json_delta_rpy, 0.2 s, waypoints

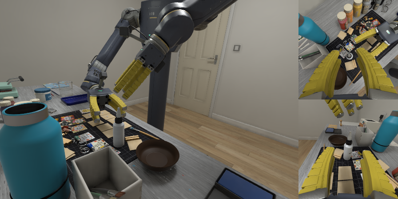R 704 13 87, 58 78 -22, 80 -60 1, 76. L 739 70 190, 29 -54 -79, -88 -47 0, 46. Camera 1109 275 301, -91 -28 -31, -32 95 6

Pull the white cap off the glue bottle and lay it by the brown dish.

{"right": {"position": {"x": 30.2, "y": 38.6, "z": -20.2}, "rotation": {"roll": -0.1, "pitch": 0.0, "yaw": -0.1}, "grip": 0.53}, "left": {"position": {"x": 8.3, "y": -14.4, "z": -30.8}, "rotation": {"roll": -0.1, "pitch": -0.2, "yaw": 0.1}, "grip": 0.31}}
